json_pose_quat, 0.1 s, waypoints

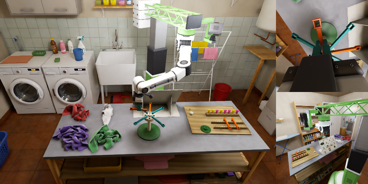R 569 -545 239, 0 0 -100, -86 52 0, 9. Base. Camera 1477 -1005 1074, -74 37 -56, 44 90 0
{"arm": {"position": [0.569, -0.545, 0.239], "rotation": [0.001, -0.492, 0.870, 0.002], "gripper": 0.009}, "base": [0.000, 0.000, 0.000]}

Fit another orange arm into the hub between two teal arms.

{"arm": {"position": [0.568, -0.545, 0.222], "rotation": [0.000, -0.498, 0.867, -0.002], "gripper": 0.000}, "base": [0.000, 0.000, -0.001]}
